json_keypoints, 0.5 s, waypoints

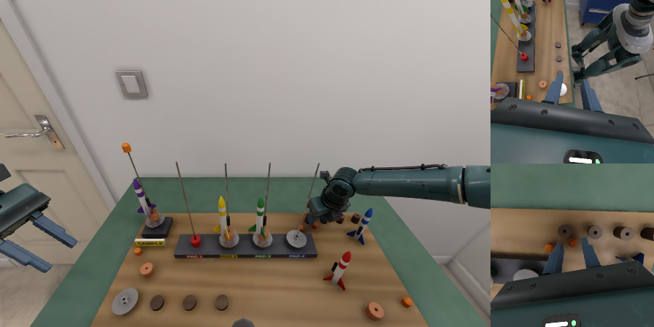R 543 -241 54, 23 6 -97, 25 -97 0, 34. L 311 323 258, -18 -68 -71, -97 26 0, 34. Base. Head 0 35. Camera 117 -1 580, 82 -1 -57, -1 -100 0
{"right": {"points": [515.3, -248.8, 170.2, 536.7, -215.3, 53.8, 550.1, -267.3, 53.7]}, "left": {"points": [332.8, 404.8, 342.9, 284.7, 330.1, 257.7, 337.3, 316.1, 257.7]}, "base": [0.0, 0.0, 0.000], "head": [-0.008, 0.611]}

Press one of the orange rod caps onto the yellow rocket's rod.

{"right": {"points": [514.3, -248.7, 145.3, 535.6, -215.2, 29.0, 549.1, -267.2, 28.9]}, "base": [-0.2, 0.1, 0.000]}
